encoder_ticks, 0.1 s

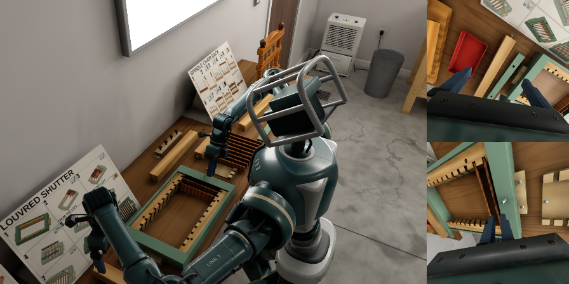R joints 102 51 -111 127 -83 53 -108, 352 -97 88, 0 42 -91, -1 -91 -42, 13. L joints 112 77 -101 103 -83 99 -139, 410 414 185, 1 0 -100, 26 -97 0, 110. Torso joints 377. Base. Camera -104 829 1075, 34 -70 -63, -89 -46 3
3206,2633,787,3496,1099,2647,817,13,3321,2923,903,3219,1106,3174,470,110,377,0,0,2048

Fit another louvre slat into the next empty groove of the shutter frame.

3246,2687,766,3520,1098,2749,796,13,3320,2923,902,3219,1105,3173,470,110,378,0,0,2048
